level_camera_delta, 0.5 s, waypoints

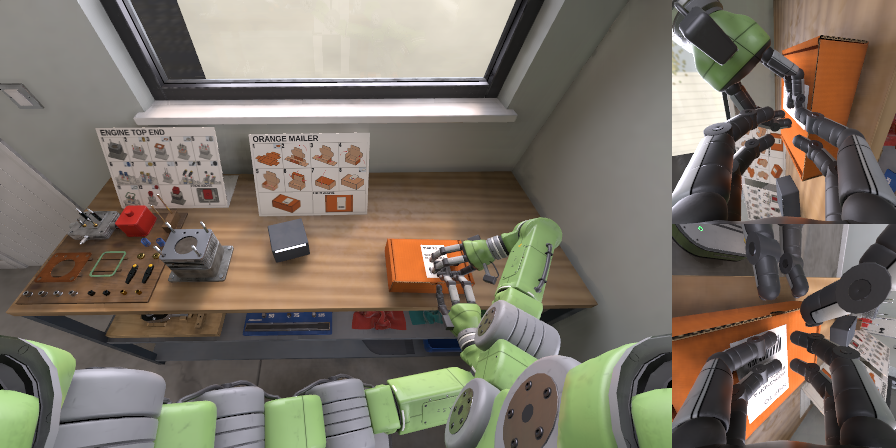R 300 681 373, -73 68 3, -68 -73 1, 14, tips 18 -15 146, 18 15 146, -18 14 146, -18 -11 146. L 304 652 304, 3 29 96, -1 96 -29, 22, tips 18 19 147, 18 -19 146, -18 -19 147, -18 19 147. Base. Head 0 52. Camera 1626, 0 79 62, 100 0 0

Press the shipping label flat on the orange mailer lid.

R529461494511500501520t500487500i500511500m500512500r500471501 L446469495500500500518t500511500i500489500m500489500r500511500 B500500500
